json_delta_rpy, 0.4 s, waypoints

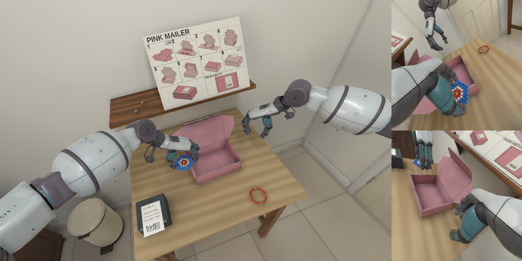R 759 -269 927, -8 6 -100, 77 64 -2, 46, tips 21 25 153, 30 91 154, 6 91 154. L 746 89 917, -1 0 -100, -5 100 0, 76, tips 21 -10 153, 30 -106 155, 6 -106 154. Base. Camera 293 122 1551, 68 -16 -71, -33 -94 -11

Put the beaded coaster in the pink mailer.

{"right": {"position": {"x": 0.6, "y": 0.3, "z": 0.1}, "thumb": {"thumb_x": 0.1, "thumb_y": -0.2, "thumb_z": 0.0}, "index": {"index_x": 0.0, "index_y": 0.2, "index_z": 0.0}, "middle": {"middle_x": 0.0, "middle_y": -0.4, "middle_z": -0.1}}, "left": {"position": {"x": 19.2, "y": -134.9, "z": -10.8}, "rotation": {"roll": -0.1, "pitch": 0.0, "yaw": -0.5}, "grip": 0.52, "thumb": {"thumb_x": 0.7, "thumb_y": -12.4, "thumb_z": -0.2}, "index": {"index_x": -0.1, "index_y": 8.4, "index_z": -0.1}, "middle": {"middle_x": 0.0, "middle_y": 4.0, "middle_z": -0.3}}}
